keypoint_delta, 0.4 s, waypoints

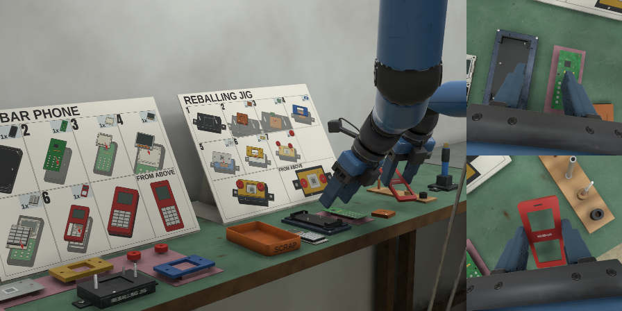R 376 340 1529, -16 87 47, 95 0 32, 47. L 216 353 1395, -40 82 41, 73 1 69, 52. Base. Camera 406, 0 18 98, 100 0 0

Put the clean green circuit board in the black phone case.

R500500500511500503489500496 L526504531501499502501500502 B500500500
